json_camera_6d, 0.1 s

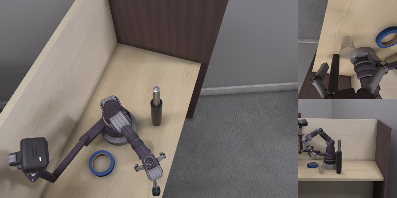R 2 236 969, -9 4 100, -91 41 -10, 92. Camera 1127, -3 -46 -89
{"arm": {"position": [0.002, 0.236, 0.969], "rotation": [0.410, 0.912, 0.002, -0.908, 0.408, -0.095], "gripper": 0.092}}

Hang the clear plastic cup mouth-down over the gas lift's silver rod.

{"arm": {"position": [-0.011, 0.250, 1.004], "rotation": [0.214, 0.958, 0.191, -0.977, 0.211, 0.036], "gripper": 0.092}}
